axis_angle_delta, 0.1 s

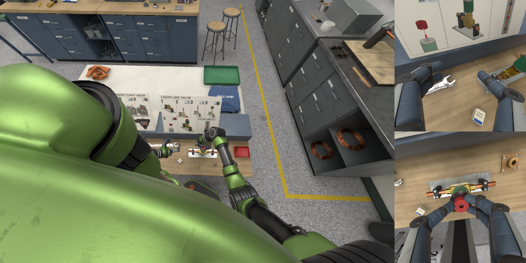R 395 149 932, 0 -2 -100, 38 -92 2, 17, tips 0 -18 144, 12 16 146, -12 18 146. L 319 345 931, 82 1 -58, 2 -100 0, 65, tips 0 42 145, 12 -41 147, -12 -40 146. Base. Head 29 63. Camera 88 32 1818, 40 22 -89, 48 -88 0

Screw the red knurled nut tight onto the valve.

right position: 0.1 0.0 0.0; rotation: 0.02 -0.01 -1.00 34.8; gripper: 0.3; thumb: 0.0 1.7 -0.7; index: 0.0 -1.2 -0.4; middle: 0.0 -1.6 -0.6
left position: 0.0 0.0 0.0; gripper: 6.6; thumb: 0.0 0.0 0.0; index: 0.0 -0.1 0.0; middle: 0.0 0.0 0.0
base: 0.0 0.0 0.0
